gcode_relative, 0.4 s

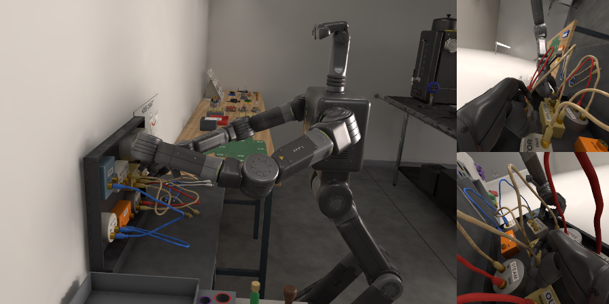R 621 122 987, 61 52 -60, -1 77 64, 0, tips 19 39 104, 19 55 107, 6 45 62, -10 43 56, -22 42 51. L 602 216 1085, 49 -52 -70, 36 85 -38, 13, tips 18 -27 106, 17 -67 107, 6 -43 75, -10 -41 66, -22 -39 59. Base. Camera 318 1442 1513, 2 -96 -29, -100 -4 4

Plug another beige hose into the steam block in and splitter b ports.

T1 G91 G1 X-10.2 Y6.7 Z1.0 A0.0 B-0.1 C0.0 S0.0
T2 G91 G1 X0.0 Y0.0 Z0.0 A0.0 B0.0 C0.0 S12.8
